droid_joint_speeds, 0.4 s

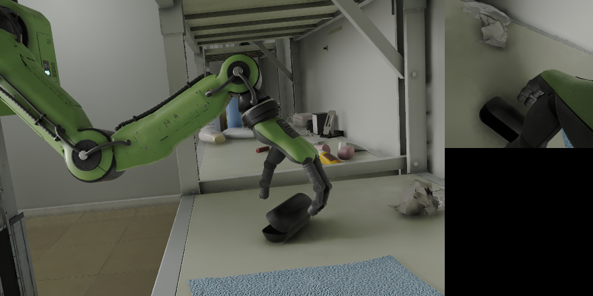R joints 37 14 81 -95 24, 618 -294 56, -16 8 -98, 85 -50 -18, 78, tips 15 0 125, 21 93 126, 4 93 126, -13 94 121. Torso joints 858. Camera 513 -958 261, 0 99 -16, 100 -1 -10

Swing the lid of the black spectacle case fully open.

[-0.19, 0.04, 0.24, 0.30, 0.00, 0.18, 0.000, 0.000, 0.000, 0.000, 0.000, 0.000, 0.000, 0.000, 0.000, 0.000, 0.000, 0.000, 0.000]
